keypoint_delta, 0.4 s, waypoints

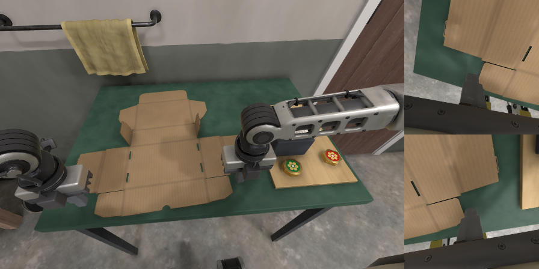R 102 446 225, 0 100 0, 99 0 11, 0. L -297 445 162, 0 100 0, 98 0 21, 0. Base. Head -8 50. Camera 486, 0 76 64, 100 0 0

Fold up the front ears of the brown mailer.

R498515500497500498506500499 L500515501500500499500500499 B500500500
